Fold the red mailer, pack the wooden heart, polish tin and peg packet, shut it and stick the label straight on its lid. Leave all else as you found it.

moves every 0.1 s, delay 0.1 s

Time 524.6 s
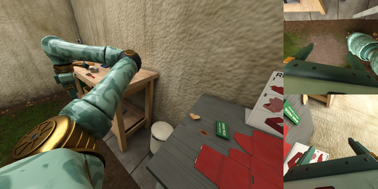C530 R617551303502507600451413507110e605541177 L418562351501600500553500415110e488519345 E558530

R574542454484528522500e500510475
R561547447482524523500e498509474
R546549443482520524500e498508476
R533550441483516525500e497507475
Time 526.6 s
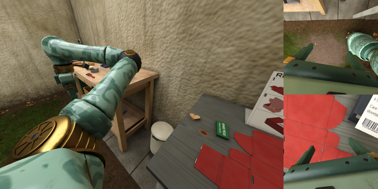C530 R646584251501597524595506470110e605543178 L418562351501600500553500415110e488519345 E558530

R495493492492517506500e499497511
R495494494493515505500e499498510
R496494494494513505500e499498509
R497495495494512504500e498498508
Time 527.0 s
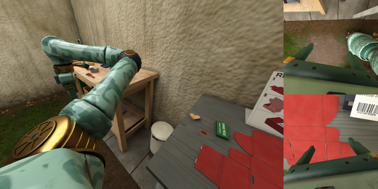C530 R644581249497599514585510448110e605542182 L418562351501600500553500415110e488519345 E558530

R498495495495510503500e499498508
R498496496496509502500e499499506
R498497497497507502500e499499505
R499497498497505501500
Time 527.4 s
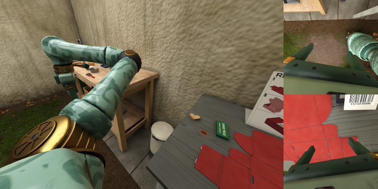C530 R643580247495600508576509435110e604541185 L418563351501600500553500415110e488519345 E558530

R499497498498504500500
R499498498499502500500
hold
hold
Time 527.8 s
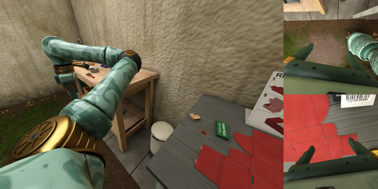C530 R643579246494600506573508432110e604540186 L418563351501600500553500415110e488519345 E558530

hold
hold
hold
R499499500
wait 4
L500498500
L501496500499501501500
L502492500499502503500
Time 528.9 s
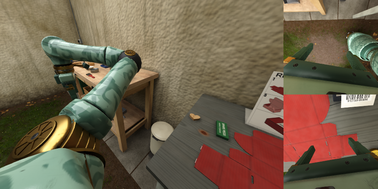C530 R643579246494600506573508432110e604540186 L418562351501600500553500415110e488519345 E558530

L503489500498502505500e507506499
L504485500497502506500e510509499
L506482501497503507500e511506497
L509479502496504508500e515508496
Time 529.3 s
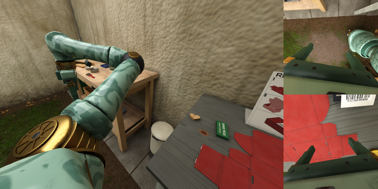C530 R643579246494600506573508432110e604540186 L419558351494600497551500414110e491521344 E558530

L512477501496504509500e517510495
L516474502495504511500e519513494
L519471501494504512500e521513492
L523470501494504514500e523515490
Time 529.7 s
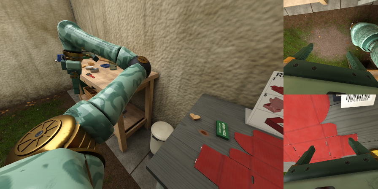C530 R643579246494600506573508432110e604540186 L424548352480598492546502411110e499525342 E558530

L528470501494504515500e525518488
L534470500494504517500e525522487
L540470499494504518500e526525484
L546472498495504519500e527527481
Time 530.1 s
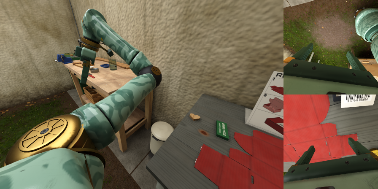C530 R643579246494600506573508432110e604540186 L436535352458590486540504408110e509533337 E558530

L551474495496504521500e526530478
L556478493496504523500e525533476
L560481490497504524500e523534473
L562485486499505524500e519535472
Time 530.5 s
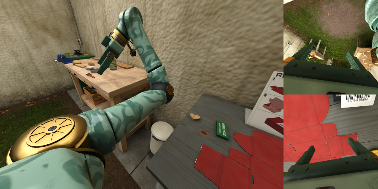C530 R643579246494600506573508432110e604540186 L457524351432571484532510406110e520546328 E558530

L561487483500506525500e515535473
L558490480500505525500e510535475
L555491478501505526500e505534479
L549491476501504526500e499531484
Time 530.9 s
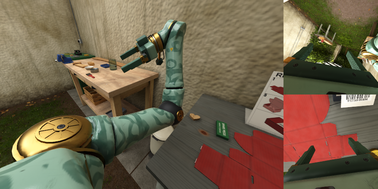C530 R643579246494600506573508432110e604540186 L483519344409541491519519404110e527561317 E558530

L544491475501503526500e494529491
L539490477501503525500e490525498
L537491478501503525500e487522504
L538491479502503525500e486518507
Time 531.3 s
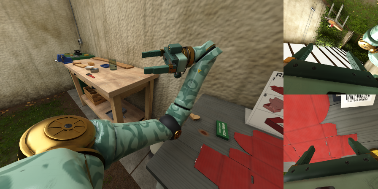C530 R643579246494600506573508432110e604540186 L503515334400506497504526403110e525573312 E558530

L538493481503505524500e487513508
L540495481505508523500e489509508
L540497479509512521500e491505507
L539499475515515519500e494502507
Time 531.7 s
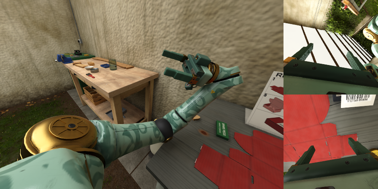C530 R643579246494600506573508432110e604540186 L519513326404471505486529405110e520579315 E558530

L534500469523518515500e496499507
L527503460533521511500
L518507450546526507500
L506514443557530503500
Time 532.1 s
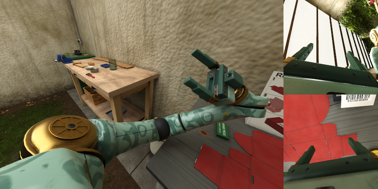C530 R643579246494600506573508432110e604540186 L534513313416447514455551426110e518579317 E558530

L494522439565534501500
L484531441569537500500e489494517
L476540447570536501500e486494519
L469547454566528504500e480489527
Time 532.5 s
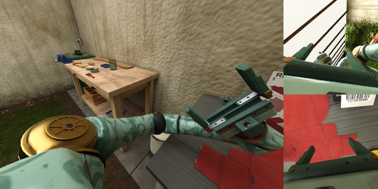C530 R643579246494600506573508432110e604540186 L534523289422437500438577516110e515577323 E558530

L466547466548505506500e470480537
L473537478522475501500e460475542
L489521487500451491500e456473539
L508506492489440483500e458475532
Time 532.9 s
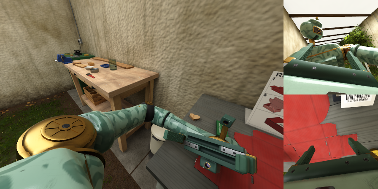C530 R643579246494600506573508432110e604540186 L522541274427441465435543563110e503570336 E558530

L523497496487437478500e461477526
L535490500489438477500e464481520
L546484504492439478500e469484514
L555478510495443483500e474488510
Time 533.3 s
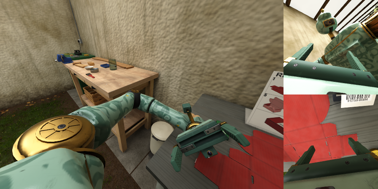C530 R643579246494600506573508432110e604540186 L529542272461446425428568489110e487561347 E558530

L562474517497447488500e481491507
L565472524498451494500
L567470531498455500500
L564470537497459506500
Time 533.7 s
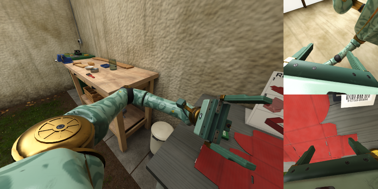C530 R643579246494600506573508432110e604540186 L555532277512444418470577443110e480558350 E558530

L562473544496462510500
L555480548496466514500
L550487550496469517500
L541494548496473520500
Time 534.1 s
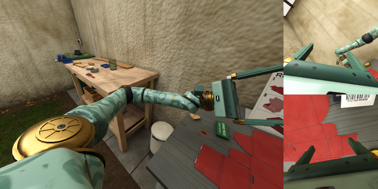C530 R643579246494600506573508432110e604540186 L580522294557445439496572431110e480558350 E558530

L533500546496478522500
L525507542497482523500
L517512535498487524500e499504499
L509516527499492525500e500504499
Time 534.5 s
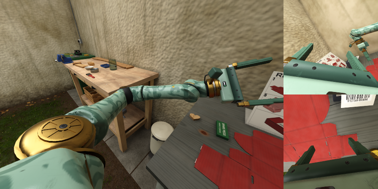C530 R643579246494600506573508432110e604540186 L595522312586464464498568427110e479560350 E558530

L501516519500497524500e500504499
L494518512500502523500e500504499
L488518505501505522500e500502500
L483518497501509522500e501502500
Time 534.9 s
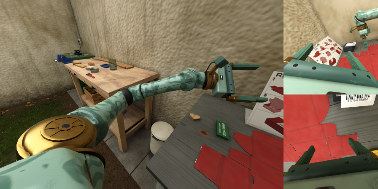C530 R643579246494600506573508432110e604540186 L597529321595496470479564426110e479561349 E558530

L480517491499512521500e504502499
L480517487497513522500e507501498
L481520484494512524500e512500496
L486524482489509528500e518500495
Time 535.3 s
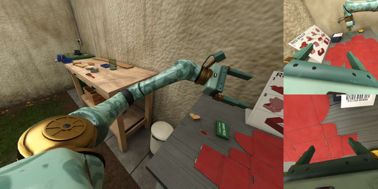C530 R643578246494600506573508432110e604540186 L590537319586524455450552431110e480562349 E558530

L493528482485504533500e524499493
L500528483485498535500e527496492
L504526484487494533500e527494491
L506525486490491531500e525494491
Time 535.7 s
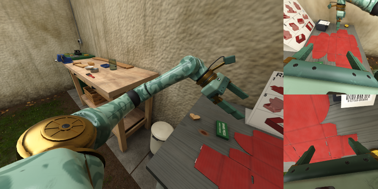C530 R643579246494600506573508432110e604540186 L586549311566548443431510428110e489562346 E558530

L507524488492488530500e524494491
L507522489493486528500e523494490
L506521489495485527500e521494490
L505519491497485525500e520492490
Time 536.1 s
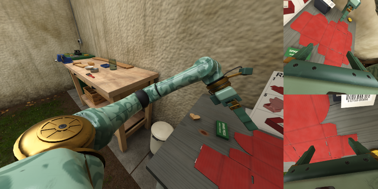C530 R643579246494600506573508432110e604540186 L589559306551566444447472420110e499560342 E558530

L504518492498484524500e519493490
L504516493499484522500e518493489
L503514494501484520500e517493489
L503513495502484519500e516492489
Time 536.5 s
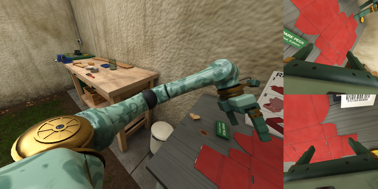C530 R643579246494600506573508432110e604540186 L592567303537579451480456413110e507557338 E558530

L502512496503483518500e515493489
L502511497504483516500e514493490
L501509497505484514500e513493490
L501507498505485513500e512493490
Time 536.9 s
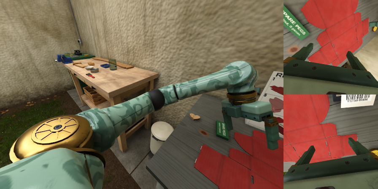C530 R643579246494600506573508432110e604540186 L593573301525589462513458410110e513554333 E558530

L501506499505485511500e511494490
L501506500506486510500e510495491
L501505500506487509500e510494491
L501504500505487508500e509495492
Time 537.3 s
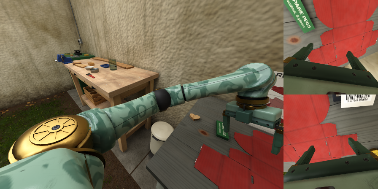C530 R643579246494600506573508432110e604540186 L594576301517595473539469413110e518551329 E558530

L500502500505488506500e507495493
L500502500506489505500
L500501500506490505500e506495493
L500501501505491504500
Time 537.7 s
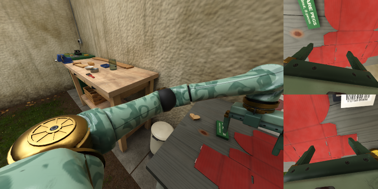C530 R643579246494600506573508432110e604540186 L594577301511598483556480420110e522549326 E558530

L501500501504492503500
L500500501504493503500e505498494
L500500500503494502500
L500500500502495502500
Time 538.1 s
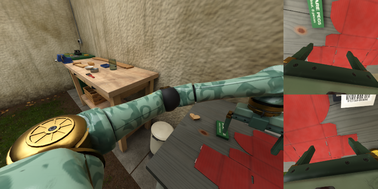C530 R643579246494600506573508432110e604540186 L594578302507599491567488427110e524547324 E558530

L500500500502496501500
L499499500502497501500
L499499500
hold
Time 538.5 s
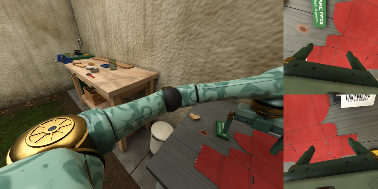C530 R643579246494600506573508432110e604540186 L595578302506600494572492431110e525546323 E558530

hold
hold
hold
L499499500
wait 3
E491500
E470501
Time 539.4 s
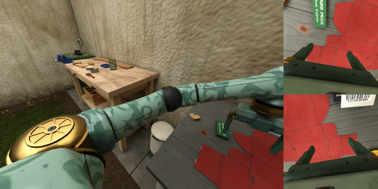C530 R643579246494600506573508432110e604540186 L594578302506600494572492431110e524546323 E558530

E440502
E407504
E378505
E355506
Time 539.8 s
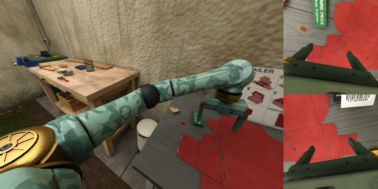C530 R633578282493600504588508453110e611540214 L572578324507600496587492452110e499546326 E543531

E342506
E339506
E345506
L500499499 E361506
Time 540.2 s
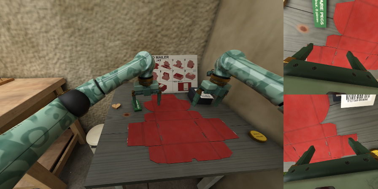C532 R571578352492600499598508517110e596539285 L498577348508600501599492515110e439545305 E505532

R500499499 E384505
E414504
L500499499 E448502
hold
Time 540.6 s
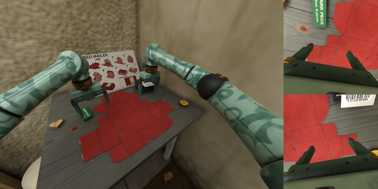C533 R505577371493600495579508560110e558539323 L442576333507600504580492559110e410545268 E478534

hold
hold
hold
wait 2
R498512504500501500482 L500511500500500500482
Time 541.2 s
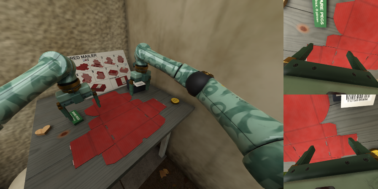C533 R497577371494600495576508565110e553539326 L436576330506600505577492563110e408545263 E474534

R496525509500501500463 L500524501500500500463e502520499
R495533512 L500531502e503525499
R495533512500500499482 L500531501500499501475
R496532511 L501529500
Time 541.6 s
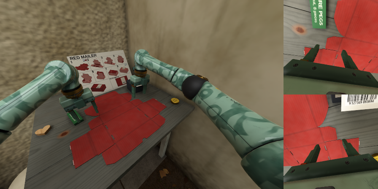C533 R496586375494600495576508564073e549543326 L436585330506600505577492563073e408551262 E474534

R496530510501501500500 L501528500
R497523507 L501521501
R497513502 L501513501
R496505497 L504505502
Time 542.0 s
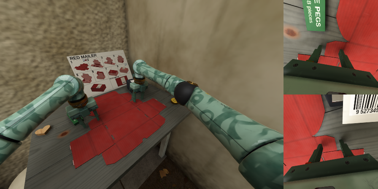C533 R494599378495600494577508563055e543548325 L436596331506600505576493564055e409558261 E474534

R494502494 L506502504
R492502493 L508502506
R492502493 L508501506
R494499495 L506499505
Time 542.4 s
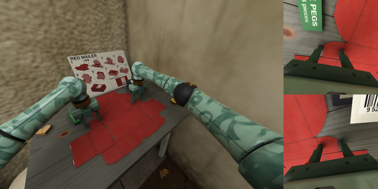C533 R492600378495600496577507563056e542549325 L438598333505600504576493564055e412559263 E474534

R497496496 L504496502501501499500
R500495488499502502500 L505494497501503498500
R503494479499504502500 L505494492502505498500
R505497474499505501500 L505496489501506499500
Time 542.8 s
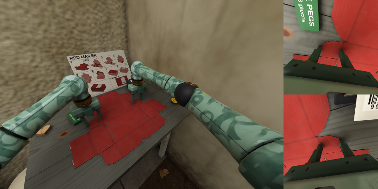C533 R492599375495600496578506562056e545549325 L439597333504600504577494563056e412558263 E474534

R505498474498505501500 L505498489501506499500
R505499474498506502500 L505499489501506498500
R506499473498506502500 L506498488501506498500
R506499472498506502500 L506498488500506498500
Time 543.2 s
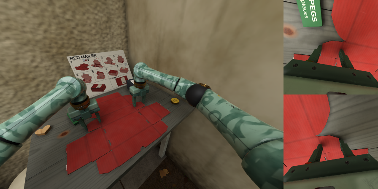C533 R496598367495600497583506556057e557551326 L439596328505600504582494556056e408559261 E474534

R505499472498505501500 L506498489500506499500
R505500473498505501500 L507499489500506499500
R505500473498506502500 L507499488501506498500e495507495
R505499472498506502500 L507498488501506498500
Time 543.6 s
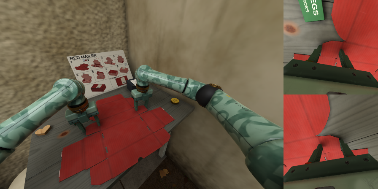C533 R500598357495600498587505549057e567551325 L440596323504600503587494549056e405560259 E474534

R504499474498505502500 L507498489500505498500
R501499482 L506499493500503498500
hold
L505499500
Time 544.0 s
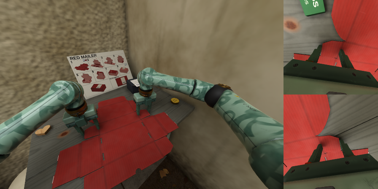C533 R502598349494600498590506543057e573551324 L440596319505600503590494544056e403561257 E474534

hold
hold
hold
R495493496498500503500 L506493502501501497500
